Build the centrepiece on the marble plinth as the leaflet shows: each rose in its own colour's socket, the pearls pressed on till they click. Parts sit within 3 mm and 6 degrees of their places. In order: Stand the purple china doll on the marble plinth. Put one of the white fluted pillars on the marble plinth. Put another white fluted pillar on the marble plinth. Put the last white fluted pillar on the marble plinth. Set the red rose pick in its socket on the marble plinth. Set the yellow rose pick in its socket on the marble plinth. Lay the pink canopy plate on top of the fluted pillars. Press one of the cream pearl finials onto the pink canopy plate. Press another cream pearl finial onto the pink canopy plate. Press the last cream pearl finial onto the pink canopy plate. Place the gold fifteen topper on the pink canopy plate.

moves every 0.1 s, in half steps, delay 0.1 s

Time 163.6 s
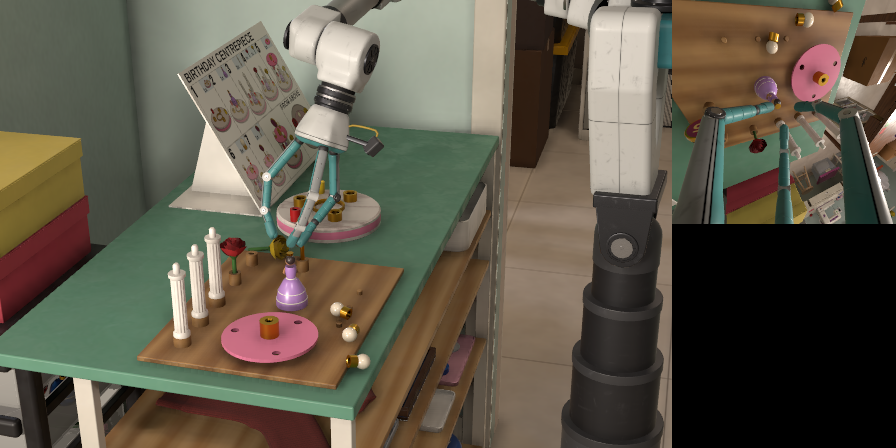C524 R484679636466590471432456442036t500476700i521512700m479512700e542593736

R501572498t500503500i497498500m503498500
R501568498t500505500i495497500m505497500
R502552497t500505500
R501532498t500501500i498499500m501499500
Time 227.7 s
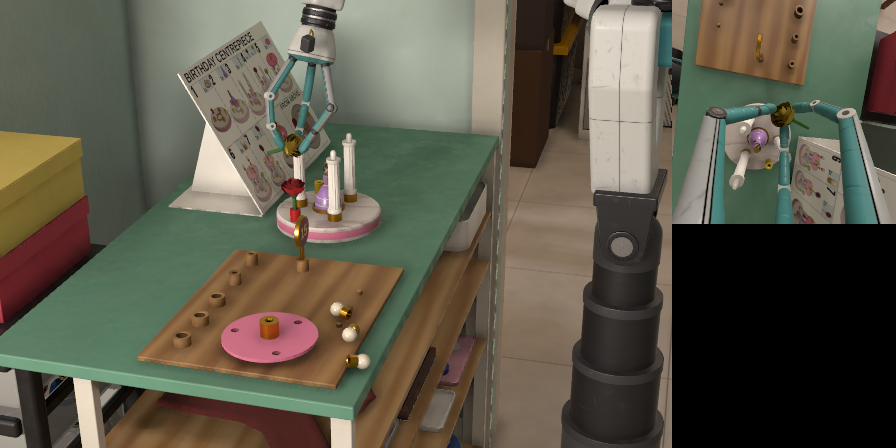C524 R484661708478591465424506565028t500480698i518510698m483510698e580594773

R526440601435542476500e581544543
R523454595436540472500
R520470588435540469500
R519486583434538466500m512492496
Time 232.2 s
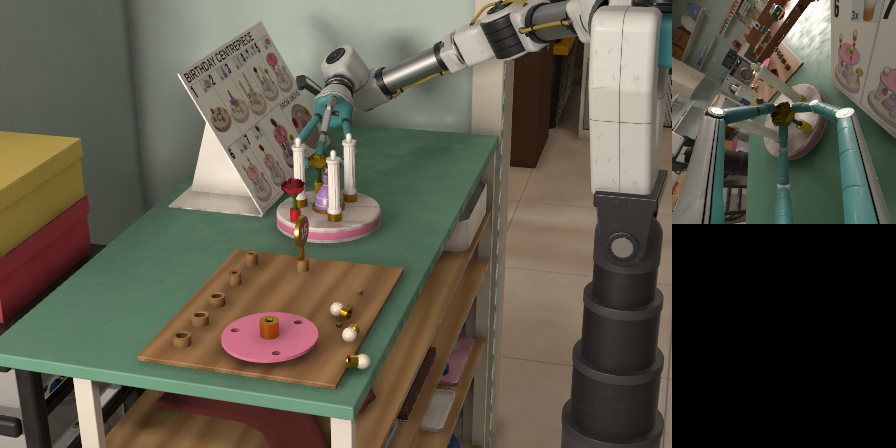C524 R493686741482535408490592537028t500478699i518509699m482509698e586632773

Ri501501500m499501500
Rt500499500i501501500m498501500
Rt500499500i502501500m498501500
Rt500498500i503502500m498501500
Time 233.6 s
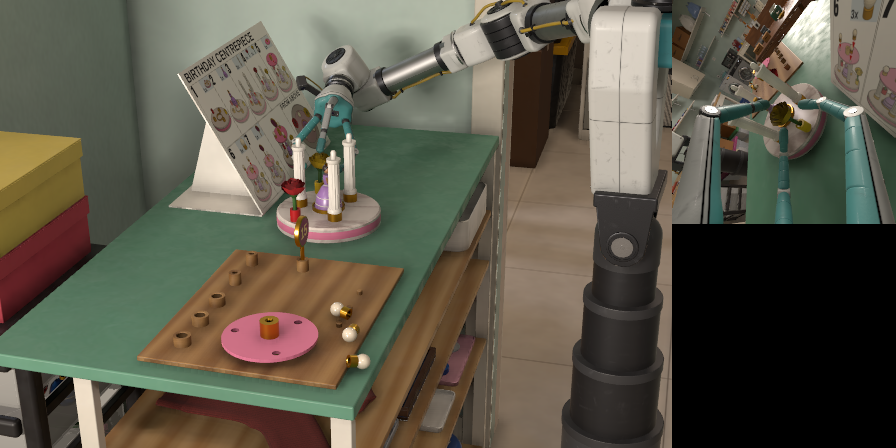C524 R493686741482535408490592537049t500468700i527515699m473515699e586632773

R513416538511496513500t500504499i498499500m503499500
R509394496526490531500t500506499i496498500m504498500
R504390446542484548500t500505500m504498500e568416547
R496402400552476558500t500503500i496498500m503498500e567418539
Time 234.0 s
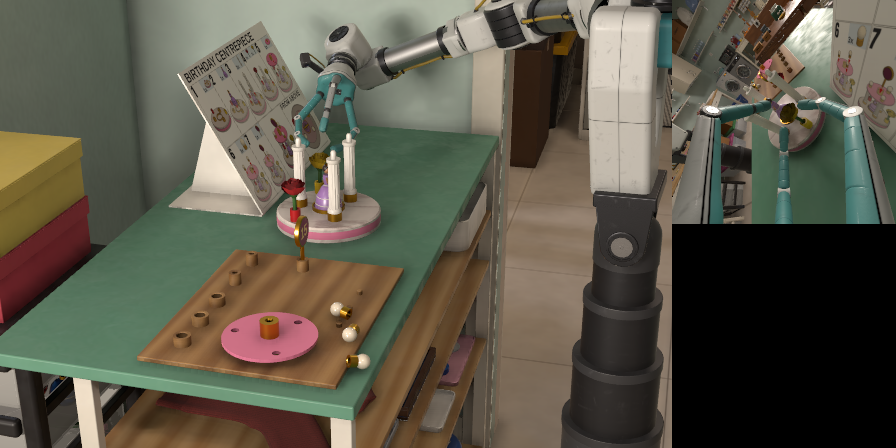C524 R495676747481539410484589542044t500472699i525514699m476514699e589626776

R493420373556472563500t500503499i495497499m505497499e553430529
R489438357559468562500t500513496i483490495m517490494
R488450347560464560500t500501500i498499500m503499500
R486460339561462559500t500496502i505503502m495503502
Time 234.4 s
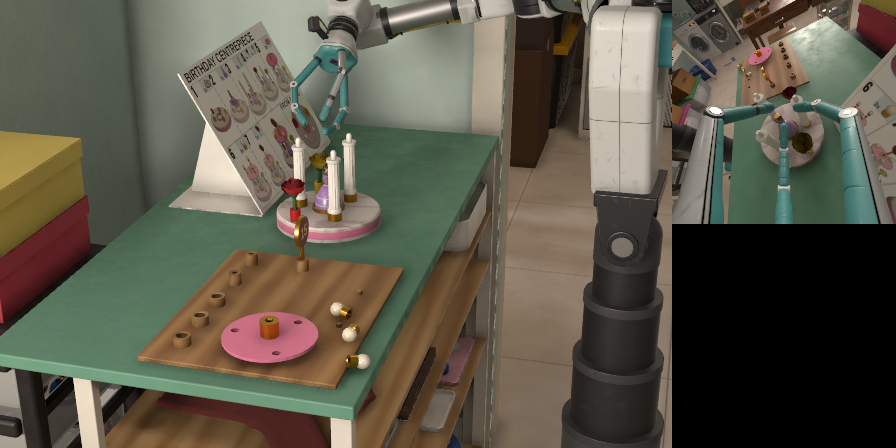C524 R493664731478558421451563560026t500480698i516509697m484509697e599614781

R485468331559460553500e464452490
R484476329557460549500e439446481
R484482326555458544500
R484490326554460539500
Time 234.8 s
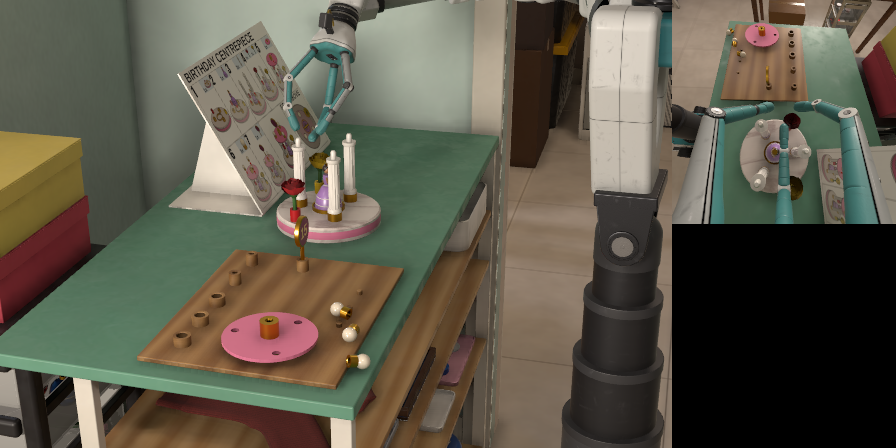C524 R490659703472575440422519560035t500476700i521512699m480512699e590603779

R484496326550460534500
R484500326547464530500e375434420
R484506326543464525500e369432403
R483510328541468522500e371428387
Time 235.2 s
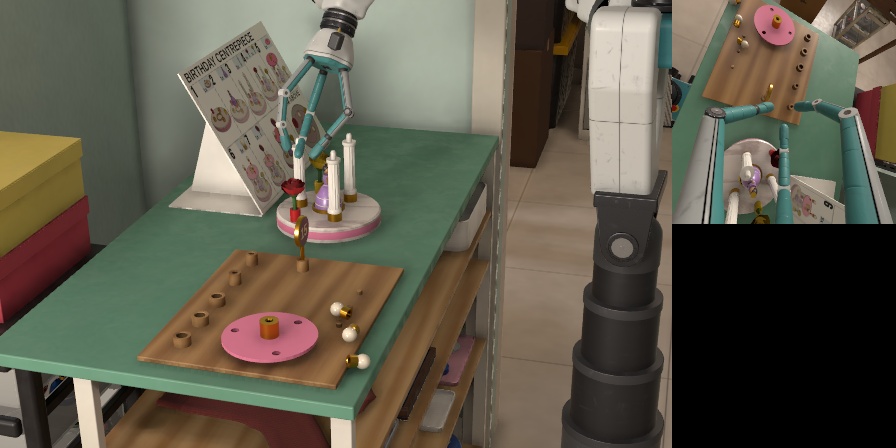C524 R486660676469584456410489542035t500476700i521512699m480512699e570593767

R483516328537470519500
R483522330534472517500
R485526331531476514500
R484532333526478511500
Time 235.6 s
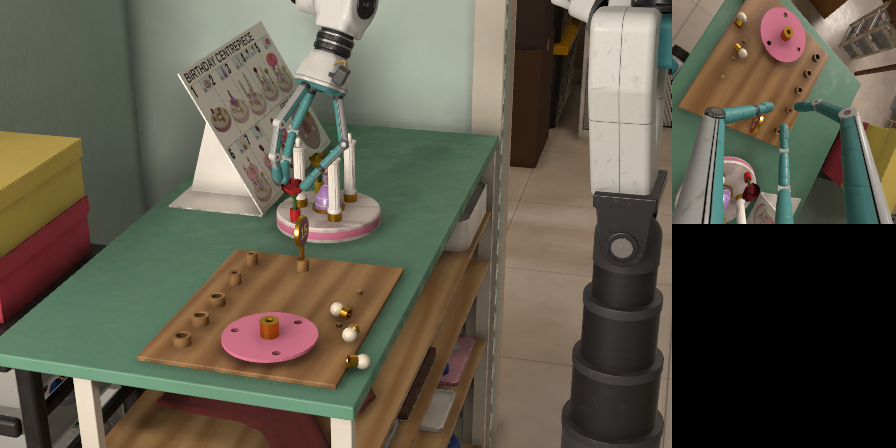C524 R483663650466589469406472522035t500476700i521512699m480512699e549584745

R483538335523482509500e414484338
R483548339518484508500
R483556344515488506500
R486570357510492506500
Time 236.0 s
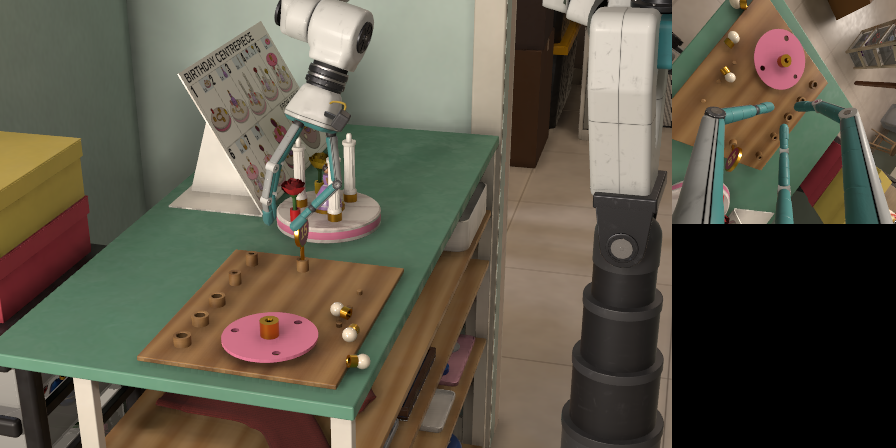C524 R480669628466591476406467510035t500476700i521512699m480512699e538582724

R488580375507494504500
R493578410
R497568442
R498544471
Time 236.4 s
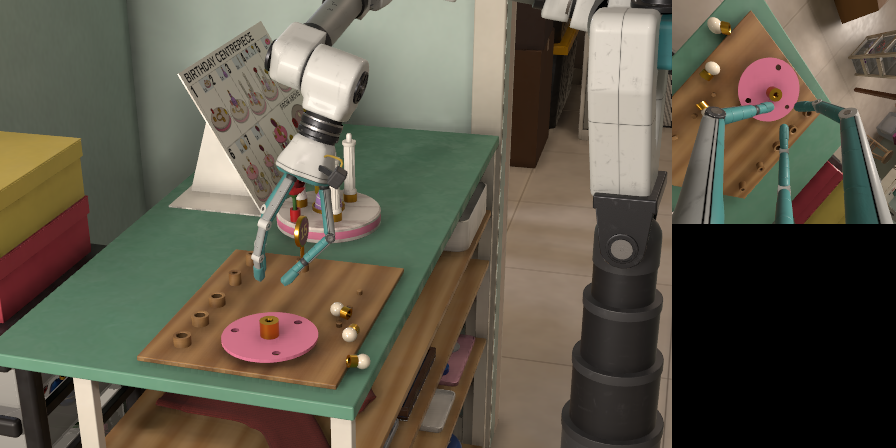C524 R477682606465591480406465504035t500476700i521512699m480512699e531590700

hold
R502508497
hold
hold
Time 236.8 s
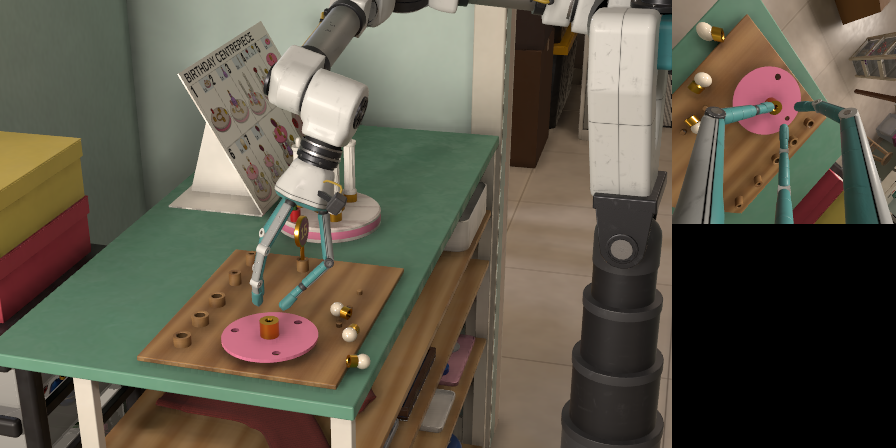C524 R477686604464591479407464504035t500476700i521512699m480512699e530592699

hold
hold
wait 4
R502510501
R502524504
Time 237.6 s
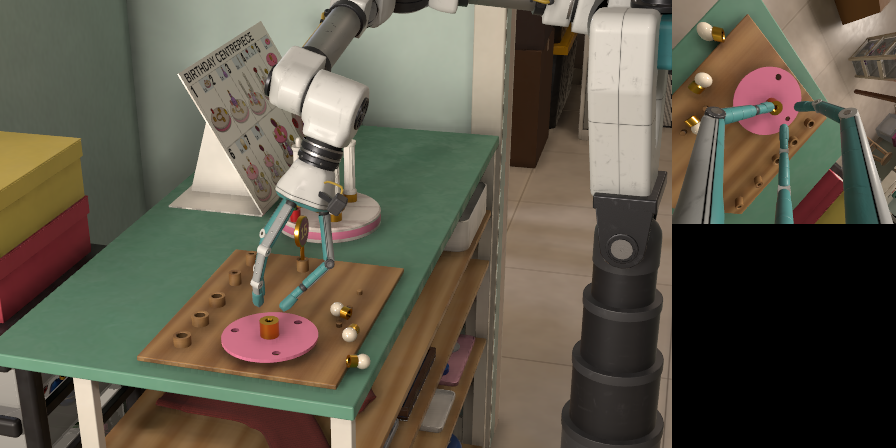C524 R477687604464591479407464504035t500476700i521512699m480512699e530592699

R502542504
R502550501t500502500i498499500m501499500
R501546498t500504499i495497499m505497499
R501536498t500502500i499499500m501499500
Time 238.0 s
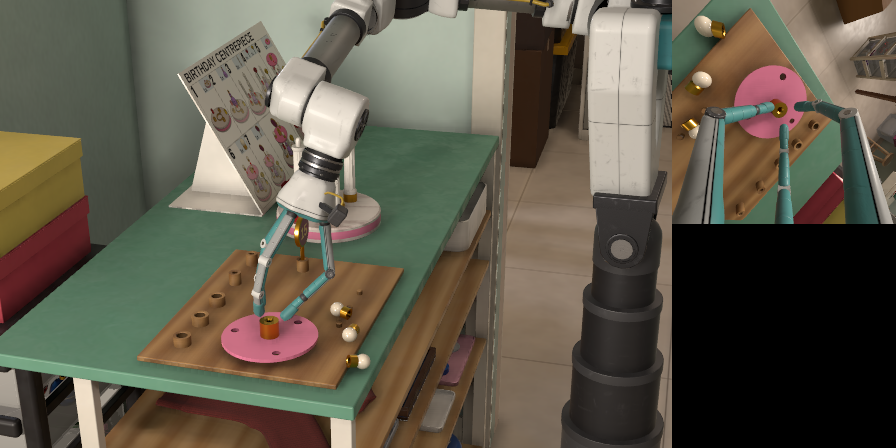C524 R477692605464591479407464504035t500476700i521512699m480512699e530595699

R501522498t500503499i497498499m504498499
R503510499t500499501i501501501m499501501
hold
Rt500501501m501499501
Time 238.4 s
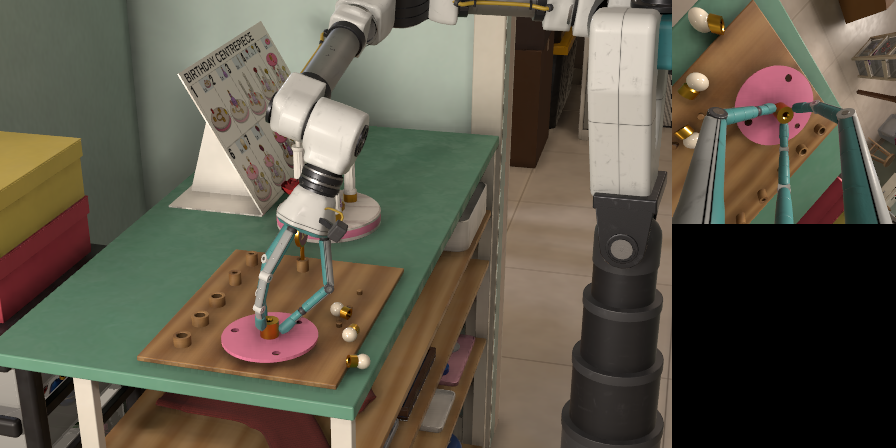C524 R477697605464591479407464504028t500479699i518511699m483510699e530597698

Rt500502499i498499499m502499499
Rt500506498i492495497m508496497
Rt500510497i487492496m512493496
Rt500511497i485491496m514492496
hold
Ri486492495
hold
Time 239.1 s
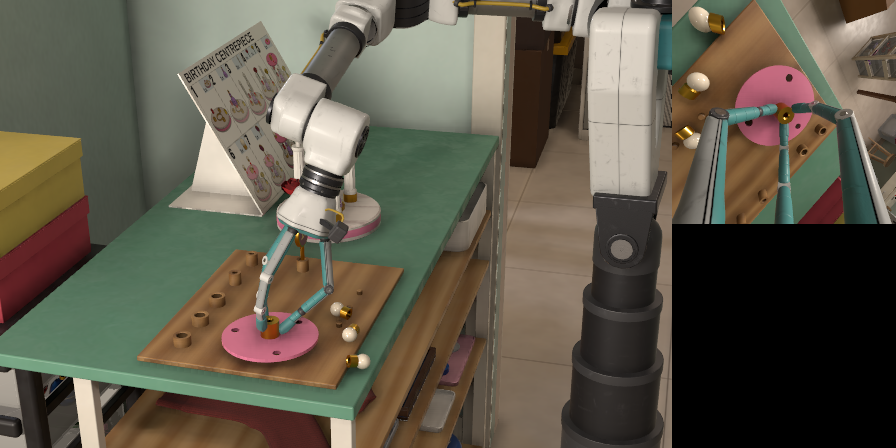C524 R477697605464591479407464504023t500482699i517510699m485508699e530598698

hold
R501482498
R502462504
R506436525
R511418553
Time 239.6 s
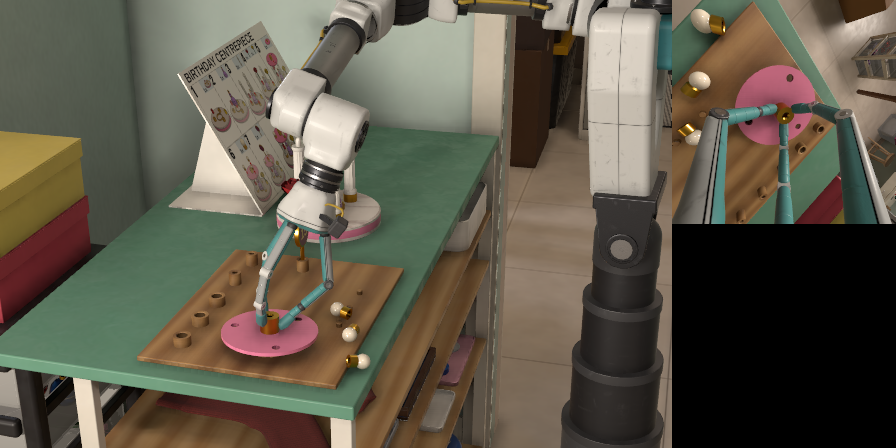C524 R477694605464591479407464504023t500481699i516510699m485508699e530596699

R517410586
R522410613501500498500
R526416629e546442624
R528424639
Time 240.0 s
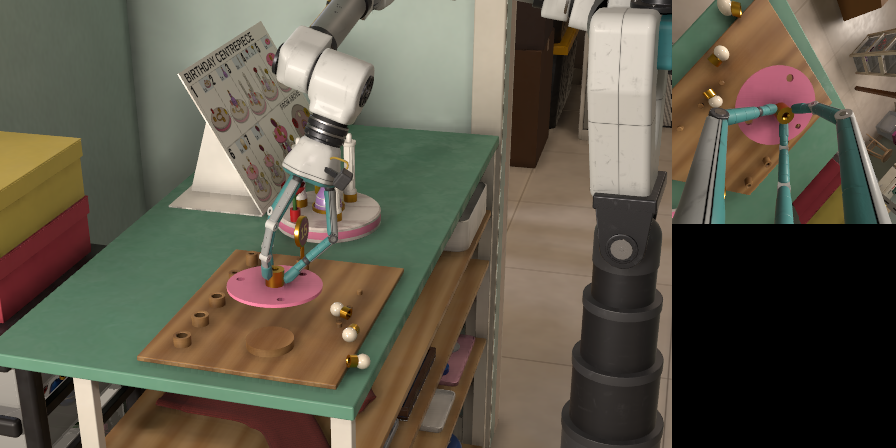C524 R480679622464591479407464504023t500481699i516510699m485508699e535585716

R528430642
R527436643
R526440645502500497500
R528444646
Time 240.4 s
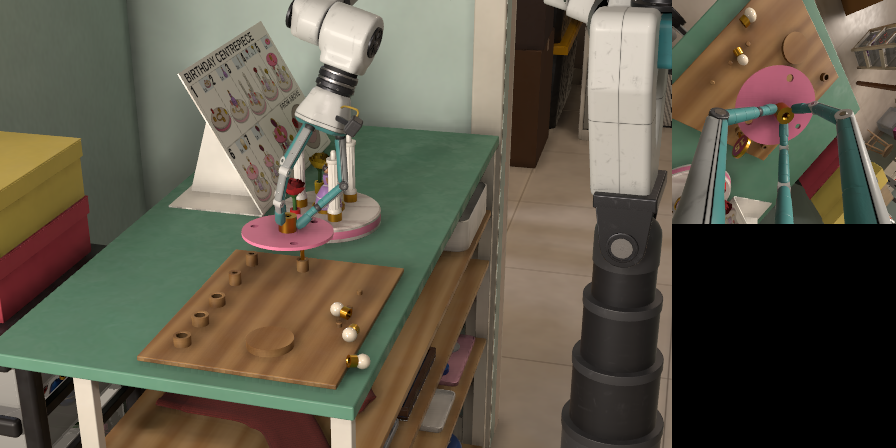C524 R484670642465591479407465504023t500481699i516510699m485508699e543580733

R528448646e593486615
R530452647504502498500
R530454647
R529456649i488492496m513493495
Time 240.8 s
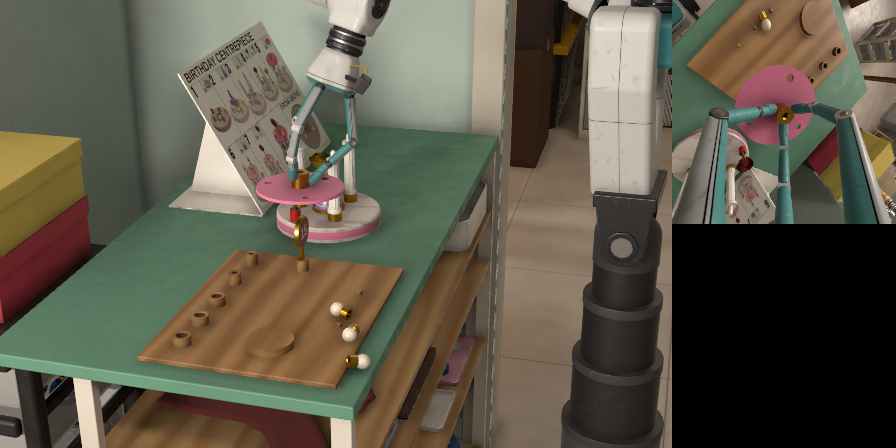C524 R489661669465592480406466504023t500481699i516510699m485508699e561577756

R528460651
R528464651501500498500e615518584
R529470652e616522575
R529478652502500497500e612526566
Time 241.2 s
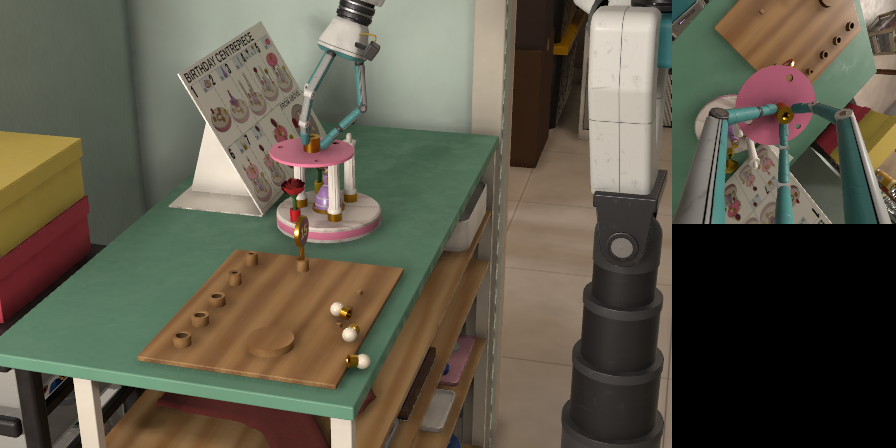C524 R493655694466592481406466504023t500481699i516509699m485508699e580580770

R528492646e606532557
R525506635e594532546
R519520602e570534534
R513530568e545532522
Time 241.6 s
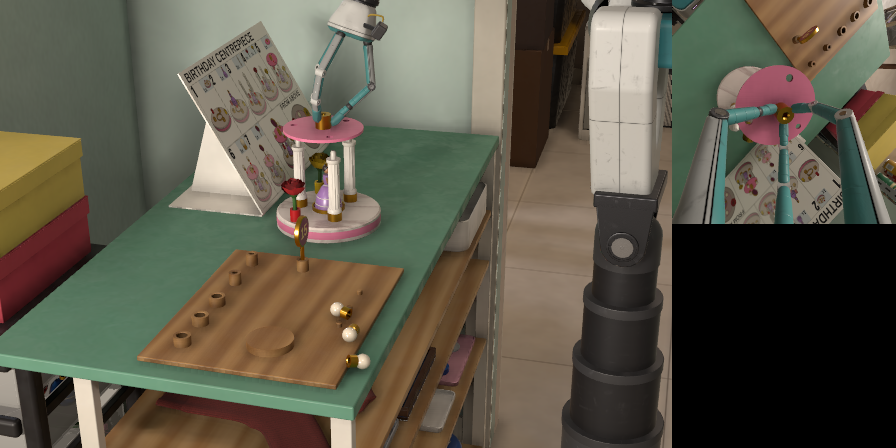C524 R497655714467592481406467504023t500481699i516509699m485508699e592583777

R508524535e525522512
R504514514
hold
hold
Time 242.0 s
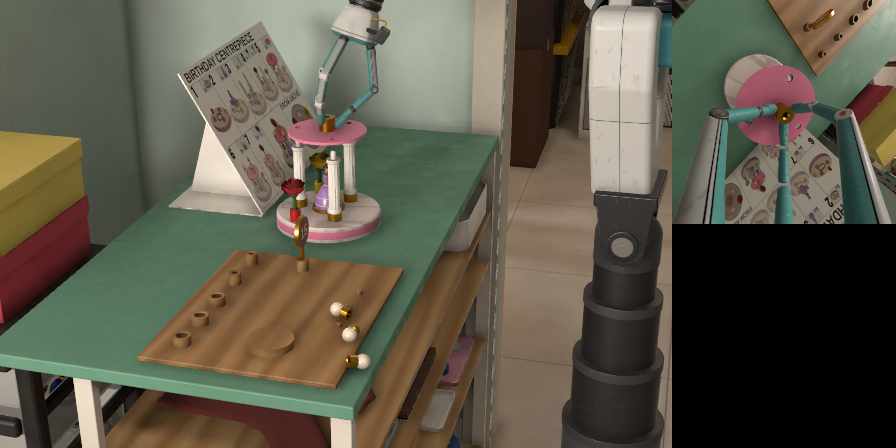C524 R498659721467593481406467504023t500481699i516509699m485508699e598587780

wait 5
R501496494
hold
hold
hold
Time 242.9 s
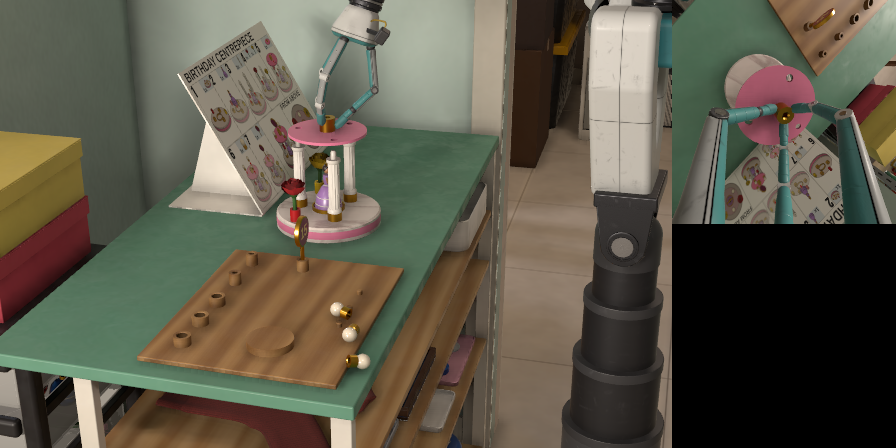C524 R498659721467593481406467504023t500481699i516509699m485508699e598587780

hold
R501500498
R500504496500502500500
R500508496
R500510496
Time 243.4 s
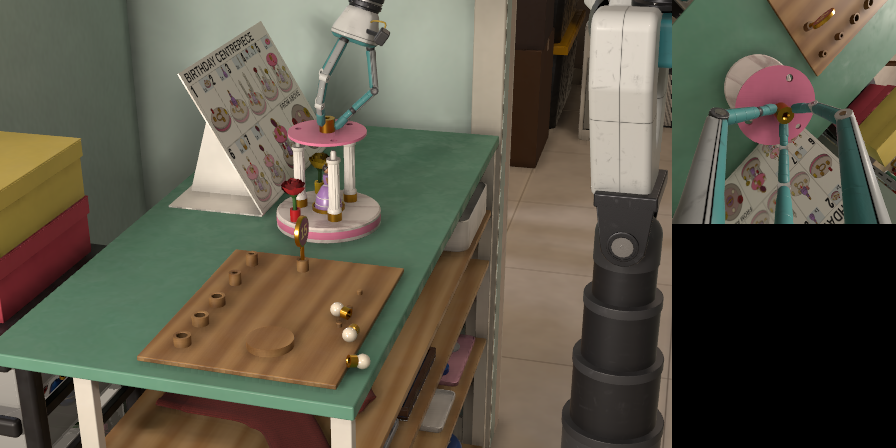C524 R498660721467593481406467504023t500481699i516509699m485508699e597587780

R500512496
R499512497
R499512497
R499512497
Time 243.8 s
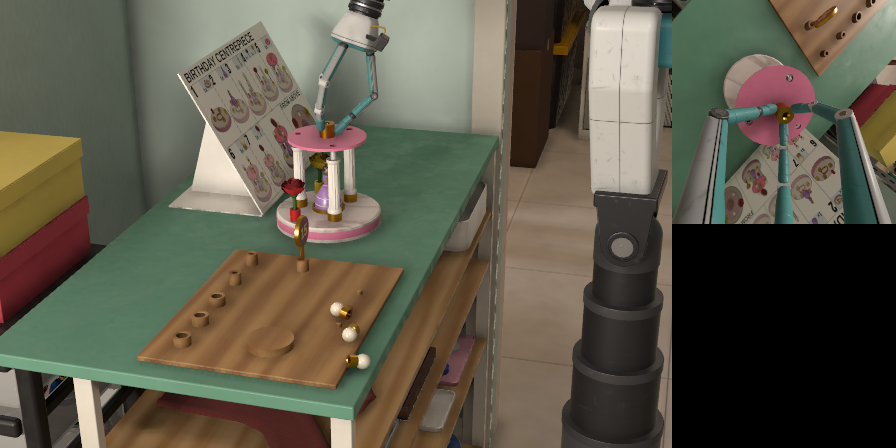C524 R498662721467593481406467505023t500481699i516509699m485508699e597588780

R502512497
R502514497
R502514497
R502512497
